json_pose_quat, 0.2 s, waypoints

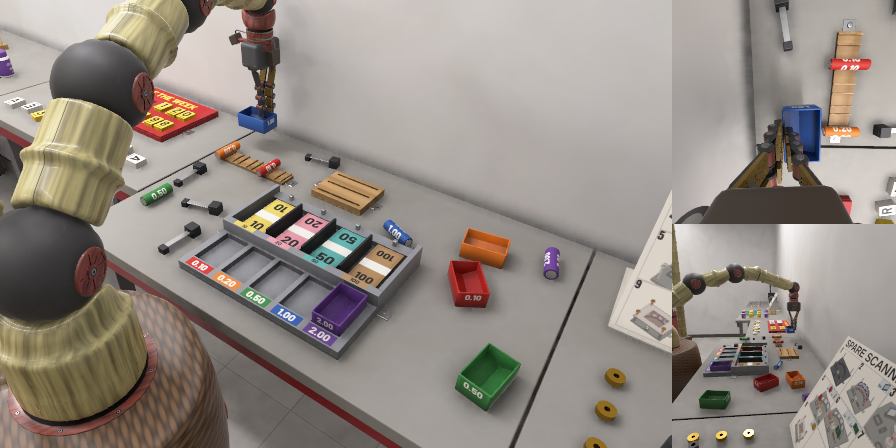R 565 621 86, 1 1 -100, -88 -47 -1, 2. Base. Camera 93 -507 630, 43 68 -60, 86 -51 4
{"arm": {"position": [0.565, 0.621, 0.086], "rotation": [0.006, -0.858, 0.514, -0.003], "gripper": 0.002}, "base": [0.000, 0.000, 0.000]}

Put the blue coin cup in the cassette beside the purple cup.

{"arm": {"position": [0.550, 0.579, 0.111], "rotation": [0.000, -0.886, 0.464, -0.002], "gripper": 0.000}}
